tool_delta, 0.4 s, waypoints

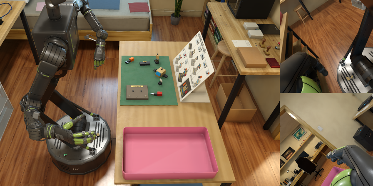R -188 863 641, 85 -4 53, 52 -10 -85, 96, tips 15 -12 123, 21 106 124, 4 106 125, -13 107 122, -28 104 102. L -266 1152 1381, -15 99 -1, -2 1 100, 29, tips 15 -16 124, 15 -78 126, 6 -44 74, -10 -40 66, -21 -39 59. Base. Camera 1963, 3 72 70, 100 -4 0

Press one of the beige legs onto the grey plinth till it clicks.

R498501495500500500500 L499482515500499499500t500500500i500500500m499500500r500500500l500500500 B500500500
